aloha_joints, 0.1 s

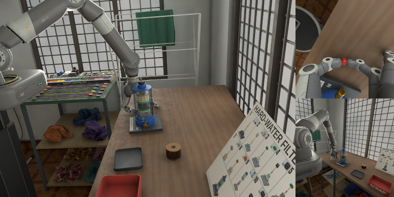R joints -46 56 -7 94 2 35 -18, 497 379 846, 1 1 -100, 75 66 1, 11, tips 0 -20 158, 30 114 165, 0 14 160, -30 114 165. Torso joints 871. Base. Camera 844 -839 1437, -21 90 -38, 98 19 -8
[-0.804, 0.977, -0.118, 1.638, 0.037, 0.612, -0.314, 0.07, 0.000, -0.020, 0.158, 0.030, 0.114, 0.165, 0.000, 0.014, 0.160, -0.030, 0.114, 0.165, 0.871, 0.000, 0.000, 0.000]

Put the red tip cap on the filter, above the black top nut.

[-0.806, 0.961, -0.121, 1.642, 0.027, 0.637, -0.317, 0.00, 0.000, -0.016, 0.156, 0.030, 0.106, 0.170, 0.000, 0.008, 0.156, -0.030, 0.106, 0.170, 0.871, 0.000, 0.000, 0.000]
